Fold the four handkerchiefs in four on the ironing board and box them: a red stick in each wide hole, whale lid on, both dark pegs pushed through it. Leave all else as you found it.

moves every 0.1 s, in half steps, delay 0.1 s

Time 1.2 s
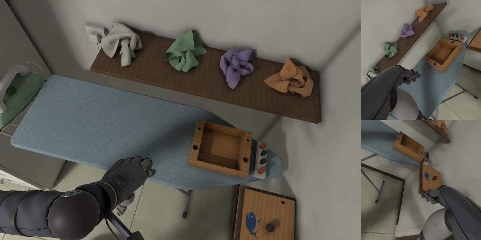C562 R519680200500600500555500584096t515488623i521606624m504606625r487607622l472604602e511684119 L486650282500600500445500416096t515512623i521394624m504394625r487393622l472396602e400639264

hold
E509501
E533503
E567507
E599510
E621512
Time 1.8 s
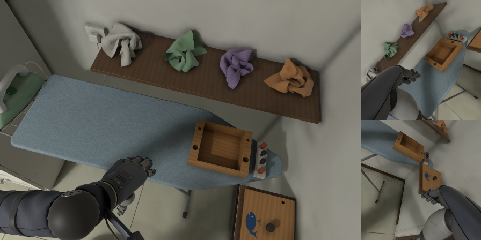C562 R519680200500600500555500584096t515488623i521606624m504606625r487607622l472604602e511684119 L486650282500600500445500416096t515512623i521394624m504394625r487393622l472396602e400639264

E629513
E621512
E598510
E563506
hold
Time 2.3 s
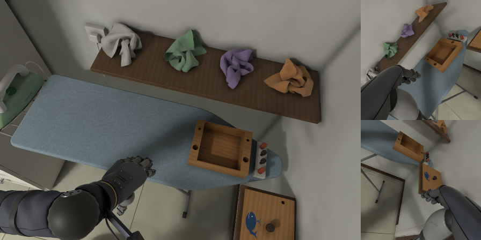C562 R519680200500600500555500584096t515488623i521606624m504606625r487607622l472604602e511684119 L486650282500600500445500416096t515512623i521394624m504394625r487393622l472396602e400639264

hold
hold
hold
hold
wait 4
Re501504504 Le496496508
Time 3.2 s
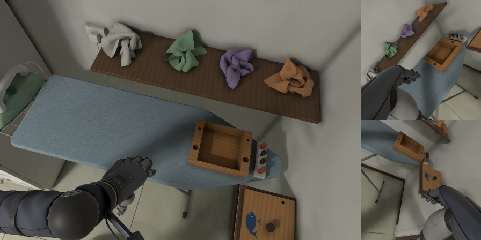C562 R519680200500600500555500584096t515488623i521606624m504606625r487607622l472604602e511684119 L486650282500600500445500416096t515512623i521394624m504394625r487393622l472396602e400639264

hold
Re504508505 Le494490515
R498502501e504508507 L498502501e493488517
Re503508508 Le493486517
Re503510508 Le495488516
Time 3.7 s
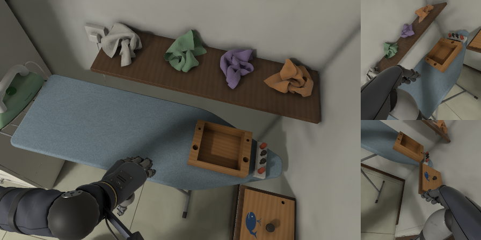C562 R519680200500600500555500584096t515488623i521606624m504606625r487607622l472604602e512686120 L486651282500600501445500416096t515512623i521394624m504394625r487393622l472396602e399636267

Re501510508 Le495484516
Re501510510 Le494482519
Re499510511 Le494482519
Re497512511 Le494480519
Re495512510 Le494480519
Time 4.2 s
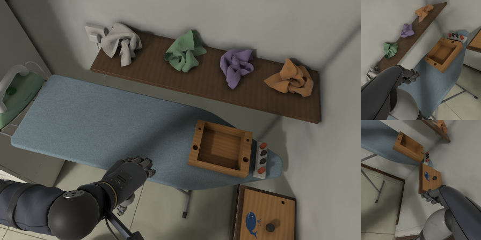C562 R519680200500600500555500584096t515488623i521606624m504606625r487607622l472604602e512688123 L486651282500600501445500416096t515512623i521394624m504394625r487393622l472396602e397631272

Re492510509 Le496478518
R500502500e490508508 Le496478518
Re488508508 Le496478518
Re485506507 Le496478518
Re483504506 Le497476516
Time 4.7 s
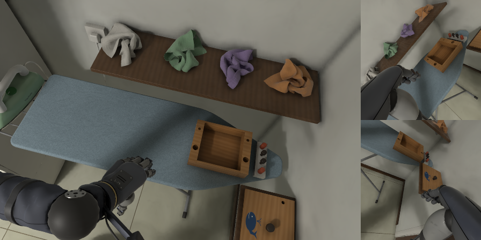C562 R520680200500600500555500584096t515488623i521606624m504606625r487607622l472604602e509691125 L486651282500600501445500416096t515512623i521394624m504394625r487393622l472396602e396625277

R498500501e482502504 Le497476516
Re479500501 Le496476514
Re478498499 Le498478513
Re477498499 Le498478513
Re474496498 Le499478511
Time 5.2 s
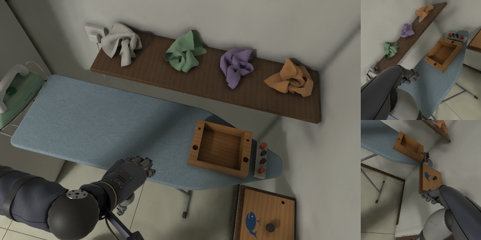C562 R519680200500600500555500584096t515488623i521606624m504606625r487607622l472604602e503691126 L486651282500600500445500416096t515512623i521394624m504394625r487393622l472396602e395618281

Re473494496 Le499476511
Re473492494 Le499478511
Re473490494 Le499478511
Re471490495 Le499478509
Re470488493 Le501478508
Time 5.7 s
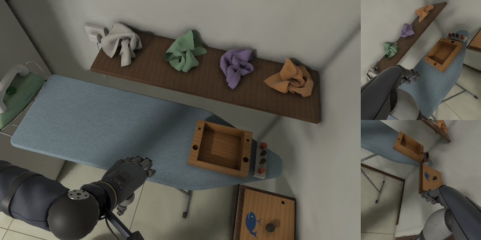C562 R520680200500600500555500584096t515488623i521606624m504606625r487607622l472604602e496688125 L486651282500600500445500416096t515512623i521394624m504394625r487393622l472396602e395612284

Re470486493 Le501478508
Re470484491 Le500478506
Re470482491 Le500478506
R500498500e470480491 L500498500e500478506
Re470478491 Le502478506
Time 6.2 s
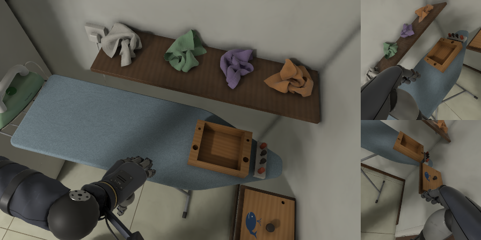C562 R520680200500600500555500584096t515488623i521606624m504606625r487607622l472604602e488684122 L486651282500600500445500417096t515512623i521394624m504394625r487393622l472396602e395606286

Re470480493 Le502478506
Re475482494 Le501482504
Re479484494 Le501486504
Re484486495 Le501488502
R500498500e486488496 Le501490502
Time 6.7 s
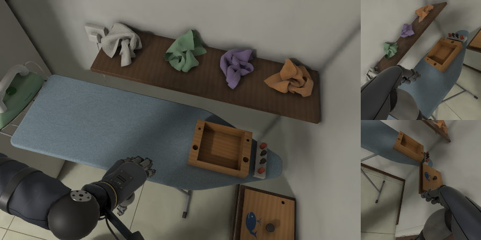C562 R520680200500600500555500584096t515488623i521606624m504606625r487607622l472604602e481679121 L486651282500600500445500416096t515512623i521394624m504394625r487393622l472396602e395601287

Re489490497 L500498500
hold
Re493494498 Le500494500
hold
hold
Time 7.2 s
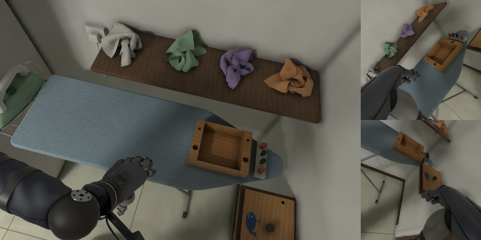C562 R520680200500600500555500584096t515488623i521606624m504606625r487607622l472604602e479677120 L486650282500600500445500417096t515512623i521394624m504394625r487393622l472396602e395600287

R497498499
hold
R500498500
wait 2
L498500501
L497502499498500501500
L494508496496504499500e494512508
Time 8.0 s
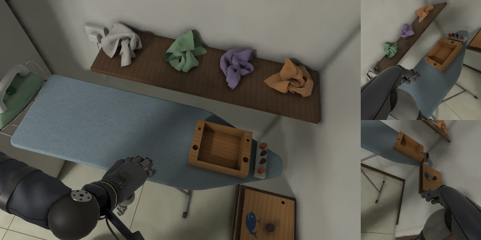C562 R520680200500600500555500584096t515488623i521606624m504606625r487607622l472604602e479677120 L486651282500600500445500417096t515512623i521394624m504394625r487393622l472396602e395600288

L491512492491506499500e485530518
L487518492489508497500e482540521
L483522493486510496500e478548522
L479522492484510495500e469562527
Re497496499 L473522496483512493500e461574528
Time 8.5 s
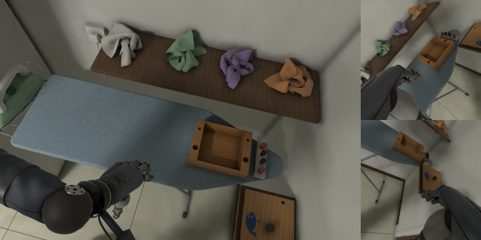C562 R519680200500600500555500584096t515488623i521606624m504606625r487607622l472604602e479676120 L483655279502600490439493421096t515512623i521394624m504394625r487393622l472396602e389612293

L467522502482512491500e450578527
L459524509482510489500e442588523
L454518521485506486500e436590517
L443522532487504485500e427596509
L433524539491500486500e418598502
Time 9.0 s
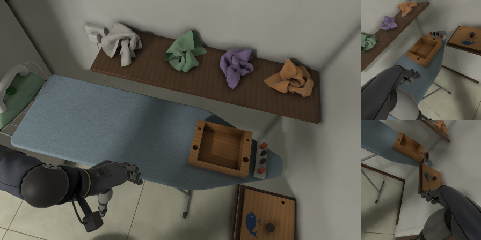C562 R520680200500600500555500584096t515488623i521606624m504606625r487607622l472604602e479676120 L473661281510596475431488428096t515512623i521394624m504394625r487393622l472396602e373636299

L423524549496496487500e413594493
L413526556500494487500e406586485
L404528561505492490500e400578478
L396526562508490493500e400568472
L389526560511488496500e400556466
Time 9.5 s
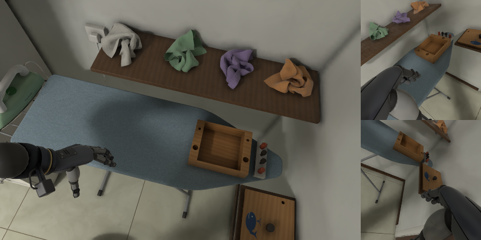C562 R520680200500600500555500584096t515488623i521606624m504606625r487607622l472604602e479677120 L450668296523594475434496425096t515512623i521394624m504394625r487393622l472396602e347659294

L385524555517488501500e401544461
L385520549518488504500e405532462
L388516544520488508500e411522462
L396510535522490510500e420512463
L404504528521492512500e427504465
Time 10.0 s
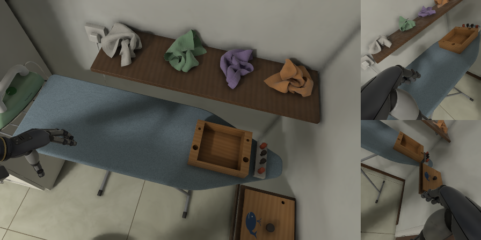C562 R519680200500600500555500584096t515488623i521606624m504606625r487607622l472604602e479676120 L419673311523597493443508418096t515512623i521394624m504394625r487393622l472396602e321667283

L414500520519494513500e437498470
L427498516517494513500e448494475
L441496511516496511500e457494478
L454494509513498508500e467492484
L468496504509498508500e478494490
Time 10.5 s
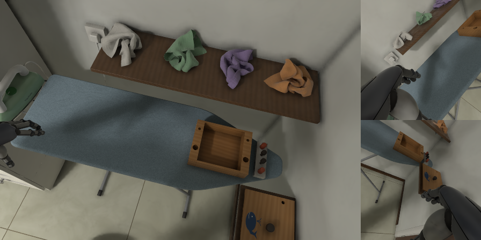C562 R519680200500600500555500584096t515488623i521606624m504606625r487607622l472604602e479676120 L398673316513599511446516418096t515512623i521394624m504394625r487393622l472396602e307665276

L482498502e490496495
L494498500
hold
hold
R494496519502500499500
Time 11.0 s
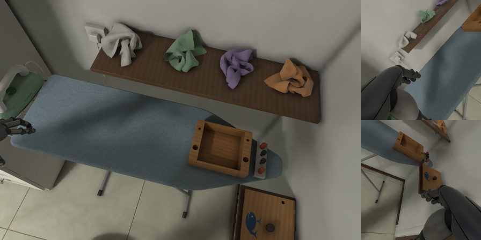C562 R520680200500600500555500584096t515488623i521606624m504606625r487607622l472604602e479676120 L394672317510598514446517418096t515512623i521394624m504394625r487393622l472396602e305665276

R486492540503500497500
R482488559507500496500
R480488572509500495500
R477486577509500495500
R475486576507500496500
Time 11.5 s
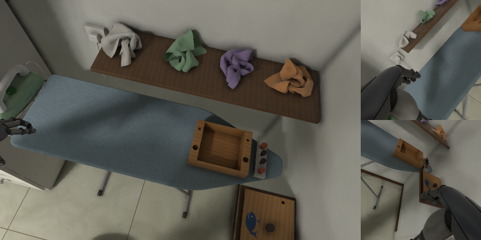C562 R515677214503600505555494583096t515488623i521606624m504606625r487607622l472604602e486677130 L394672317510599514446517418096t515512623i521394624m504394625r487393622l472396602e305665276

R477486575507500496500 L500500500
R477486575509500495500
R477486575509500495500
R476486573509500495500
R482490559507500496500
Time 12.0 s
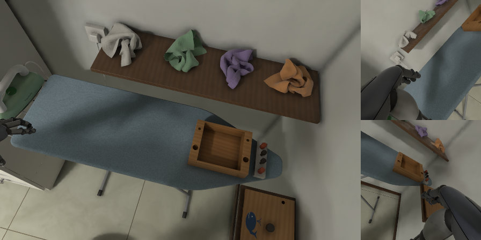C562 R509674235508599512555486583096t515488623i521606624m504606625r487607622l472604602e492679148 L394672317510599514446517418096t515512623i521394624m504394625r487393622l472396602e305665276

R488494540506500498500
R494496519
hold
hold
hold
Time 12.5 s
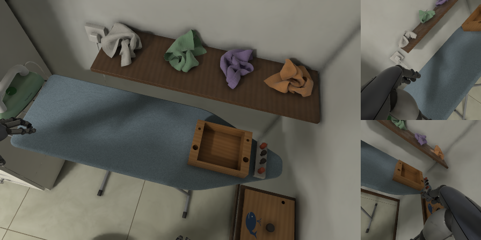C562 R507672243509598515554483582096t515488623i521606624m504606625r487607622l472604602e492679153 L394672317510599514446517418096t515512623i521394624m504394625r487393622l472396602e305665276

B501500499
B505500492
B513500478
R504502501 B522499462
L510502505501500502500 B530499448
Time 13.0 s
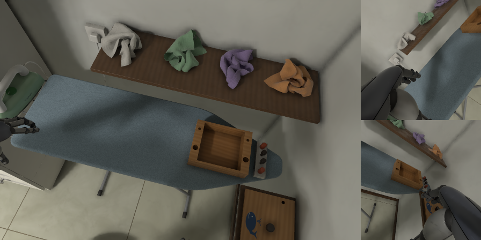C562 R511672240510598515558482580096t515488623i521606624m504606625r487607622l472604602e494679151 L401672319511598514443518420096t515512623i521394624m504394625r487393622l472396602e314665285

R510504503 B537498439
B541497432
B542497429
R500500496 B541497433
B538498438
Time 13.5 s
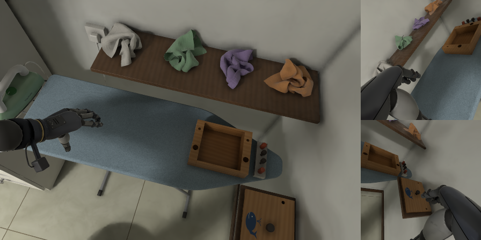C562 R537672223513598511576483563096t515488623i521606624m504606625r487607622l472604602e497679140 L451672327513599511425517437096t515512623i521394624m504394625r487393622l472396602e358665315

B533498446
R497498500 B526499457
R496498501 B517499471
L493498498 B508499487
R492496500 L489496500 B503500501
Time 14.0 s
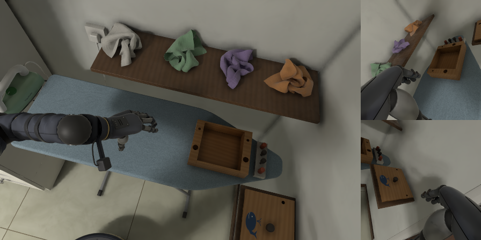C562 R552673208514599509585483550096t515488623i521606624m504606625r487607622l472604602e498679134 L484673325514599509415517450096t515512623i521394624m504394625r487393622l472396602e385665327

B504500514
B507500526
R506502506 B512500536
R507504507 L504504504 B516500546
B519500556
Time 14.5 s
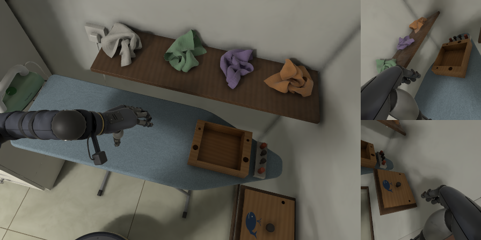C562 R553672222514598511581482557096t515488623i521606624m504606625r487607622l472604602e510680147 L476672332514598510420518443096t515512623i521394624m504394625r487393622l472396602e376665327

B521501564
R496498501499498498500 L496500501 B523501571
R497498502 B524501575
B525502579
B527502581
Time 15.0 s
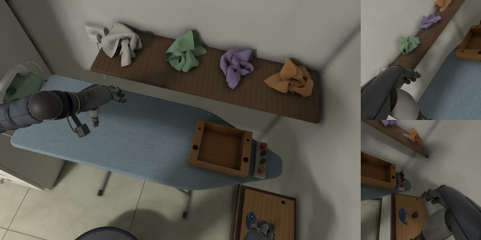C562 R554672265511598513563482576096t515488623i521606624m504606625r487607622l472604602e531679182 L451672352511598513436517425096t515512623i521394624m504394625r487393622l472396602e355665321

L498500501 B527502580
B526502578
B524502576
B523502570
B521502562
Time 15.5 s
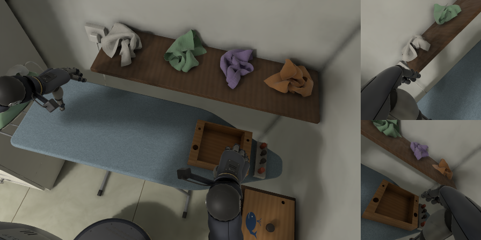C562 R542672312507598516539483591096t515488623i521606624m504606625r487607622l472604602e544679225 L418672366507599516461517410096t515512623i521394624m504394625r487393622l472396602e335665308

B518501553
L502500500 B515501544
R502500496 B512501535
B508501524
L502498498 B504501512
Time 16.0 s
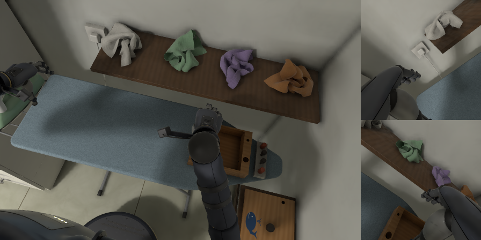C562 R528672339504598517522483596096t515488623i521606624m504606625r487607622l472604602e545679250 L396672369504599517477517404096t515512623i521394624m504394625r487393622l472396602e326665299

R502498496
hold
hold
hold
hold
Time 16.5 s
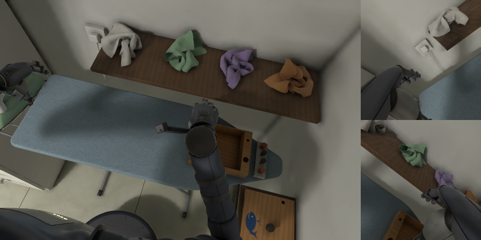C562 R527672340504598517521482596096t515488623i521606624m504606625r487607622l472604602e545679251 L395672369504598517478517404096t515512623i521394624m504394625r487393622l472396602e326665299

B500500500 E498502
E482516
E454540
E428563
E417572
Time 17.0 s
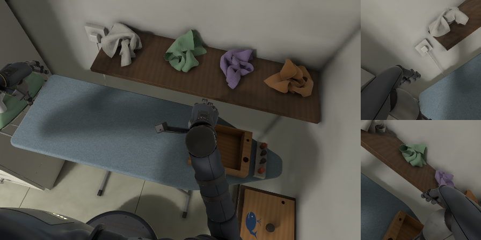C562 R527672340504598517521482596096t515488623i521606624m504606625r487607622l472604602e545679251 L395672369504598517478517404096t515512623i521394624m504394625r487393622l472396602e326665299

E430561
hold
hold
hold
hold
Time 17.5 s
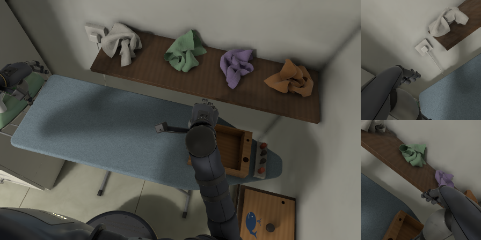C562 R527672340504598517521482596096t515488623i521606624m504606625r487607622l472604602e545679251 L395672369504598517478517404096t515512623i521394624m504394625r487393622l472396602e326665299

hold
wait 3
Ri501500500r500495501
Rm501500500r500472499l501485506
Ri502500500m502500500r501440477l505454502
Rr502441452l507437478
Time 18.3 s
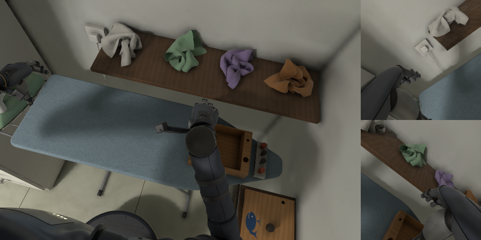C562 R527672340504598517521482596096t515488623i522605624m505606625r486575619l473586609e545679251 L395672369504598517478517404096t515512623i521394624m504394625r487393622l472396602e326665299

Rr504465447l506452454
Rr502491467l504480458
Rr500500488l501498479
Rr500501497l500501493
R495498504t500506501i501490501m500493500r500500498l501501496
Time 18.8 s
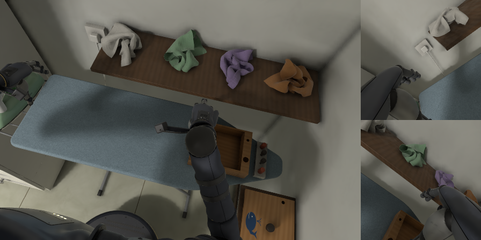C562 R527672340504598517521482596096t515488623i523606624m506606625r490540567l478538563e545679251 L395672369504598517478517404096t515512623i521394624m504394625r487393622l472396602e326665299

R481490511500498500500t500512501i501485501m500488500r500500499
R465484521500494500500t500512501i500486501m500488500
R454478530498494501500t500513500i500489500m500488500
R444474538498492501500t500512500i500488500m500488500
R437470543498490501500t500513500i500490500m500488500
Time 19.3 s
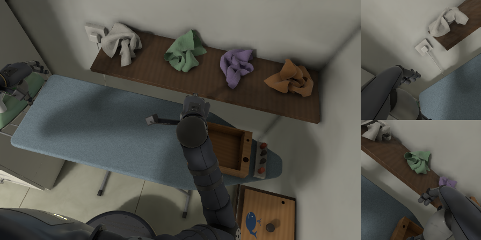C562 R517668346503599516516483597067t515505624i524585626m506589625r490540566l479539560e542678264 L395672369504598517478517404096t515512623i521394624m504394625r487393622l472396602e326665299

R433472544498490501500t500513500i500489500m501488500
R431472545500492500500t500511500i500495500m501488500
R431474545500492500500t500508500i500495500m500495500
R429476546498490501500t500502500i500496500m500495500
R429480546498490501500t500502500
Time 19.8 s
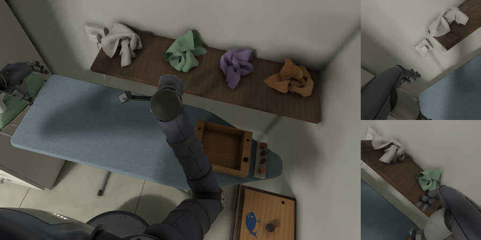C562 R498660359501599515508485599040t515520624i524574626m506575625r490540566l479539560e531674285 L395672369504598517478517404096t515512623i521394624m504394625r487393622l472396602e326665299

R429484546500490500500t500506499i500495499m500494499r500500499
R429486546500490500500t500501500i500499500m500499500r500501500
R430490547500488500500r500500501e464474546
R428494548498488501500i500502500r500500501e487458545
R432498551496488501500t500499500e505442547
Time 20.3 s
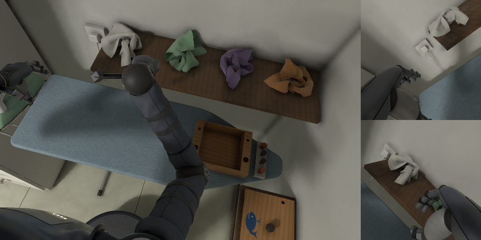C562 R478657372500599513497487599036t515521624i524572626m506572625r490540566l479539559e522666299 L395672369504598517478517404096t515512623i521394624m504394625r487393622l472396602e326665299

R435500554496488501500e505432547
R439500559496488500500e493434545
R442500562496490500500e469448542
R445500565494490502500
R447498569494488502500
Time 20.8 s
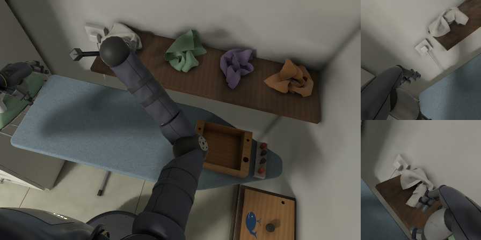C562 R461657388500600508487492599037t515521624i524573625m506572625r490540566l479539559e516650311 L395672369504598517478517404096t515512623i521394624m504394625r487393622l472396602e326665299

R450500572496486500500
R454504572496488500500e442450532
R460510575494490500500e447436528
R471518571496494500500e450432525
R484530559498498501500e458446518
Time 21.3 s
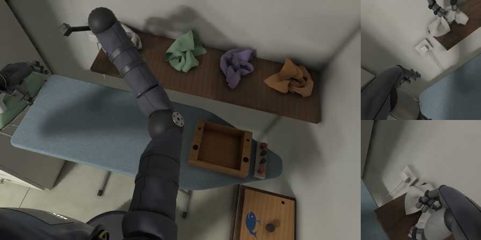C562 R450660407501600501477499597037t515521624i524573625m506572625r490540566l479539559e500634320 L395672369504598517478517404096t515512623i521394624m504394625r487393622l472396602e326665299

R493536545498500501500e467460508
R497530533e469470507
R499518522e478482504
R502510510
hold
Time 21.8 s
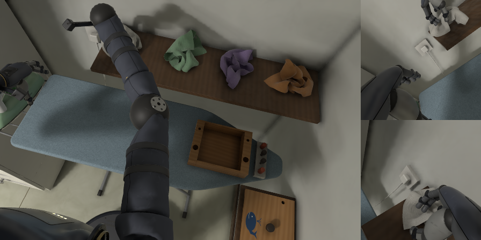C562 R448666415500600500477500597037t515521624i524573625m506572625r490540566l479539559e492627322 L395672369504598517478517404096t515512623i521394624m504394625r487393622l472396602e326665299

hold
hold
hold
R500506500
R500510500498500501500
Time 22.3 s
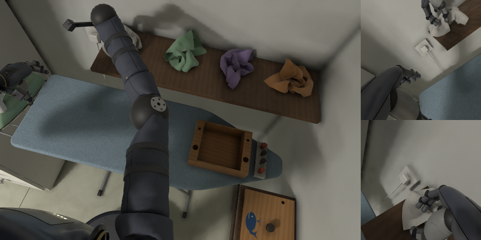C562 R448667416500600500477500597037t515521624i524573625m506572625r490540566l479539559e492628322 L395672369504598517478517404096t515512623i521394624m504394625r487393622l472396602e326665299

R500512500e502494499
R500510500
R502510499
R499512498
R499512498e506500498
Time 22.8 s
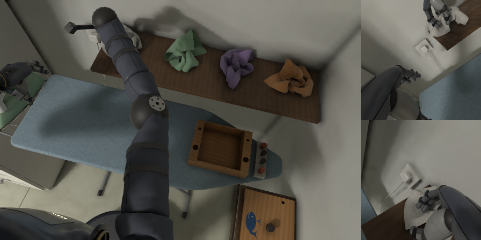C562 R448670415500600500477500597037t515521624i524573625m506572625r490540566l479539559e492628322 L395672369504598517478517404096t515512623i521394624m504394625r487393622l472396602e326665299

R500510500e506496498
R502510499e504502499
R500512500e501502497
R500512500e500500500
R500510500e500500500
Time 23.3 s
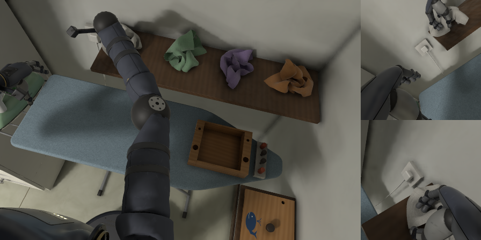C562 R448673416500600500477500597037t515521624i524573625m506572625r490540566l479539559e493627322 L395672369504598517478517404096t515512623i521394624m504394625r487393622l472396602e326665299

R502510499e504500499
R502510499e504500499
R500510500e501500497
hold
hold
